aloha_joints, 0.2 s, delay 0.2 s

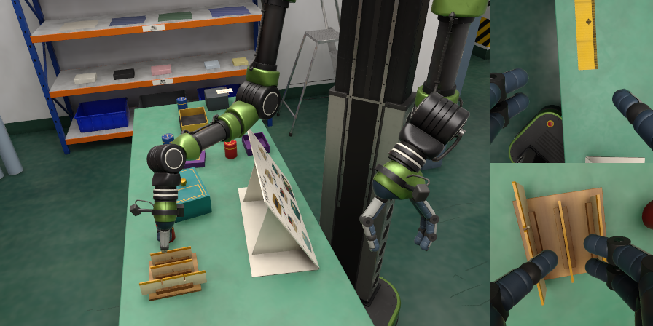R joints 7 10 81 24 -63 119, 585 -267 135, 5 -19 -98, -71 -70 10, 22, tips 0 -20 145, 12 19 147, -12 19 147. L joints 11 -10 133 25 -86 117, 469 276 334, 29 24 -93, 64 -77 -1, 72, tips 0 45 145, 12 -44 147, -12 -44 147. Torso joints 819. Base. Camera 1053 378 867, -66 -51 -54, -59 81 -5
[0.194, -0.169, 2.327, 0.440, -1.499, 2.042, 0.57, 0.000, 0.045, 0.145, 0.012, -0.044, 0.147, -0.012, -0.044, 0.147, 0.122, 0.169, 1.410, 0.415, -1.104, 2.070, 0.18, 0.000, -0.020, 0.145, 0.012, 0.019, 0.147, -0.012, 0.019, 0.147, 0.819, 0.000, 0.000, 0.000]

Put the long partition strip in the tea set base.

[0.188, -0.172, 2.332, 0.434, -1.498, 2.045, 0.57, 0.000, 0.046, 0.146, 0.012, -0.044, 0.147, -0.012, -0.044, 0.147, 0.126, 0.166, 1.414, 0.420, -1.104, 2.065, 0.18, 0.000, -0.021, 0.146, 0.012, 0.019, 0.147, -0.012, 0.019, 0.147, 0.819, 0.018, 0.017, 0.033]
